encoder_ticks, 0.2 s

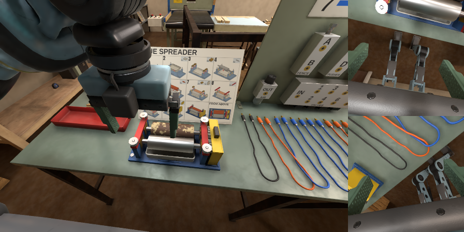R joints 81 95 -34 112 118 -90 61, 391 -435 173, 12 38 -92, -61 -70 -37, 110. L joints 131 26 -67 119 114 -108 99, 355 85 232, 0 0 -100, 0 -100 0, 110. Torso joints 375. Base. Head 6 46. Camera 206 8 428, 69 7 -72, 10 -100 0
2965,3125,1658,3318,3387,1023,2746,110,3541,2345,1282,3399,3344,815,3171,110,375,0,0,2048,2113,2569

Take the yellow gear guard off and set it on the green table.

3009,3069,1622,3325,3370,1004,2783,110,3542,2345,1283,3399,3345,814,3171,110,375,0,0,2048,2113,2569
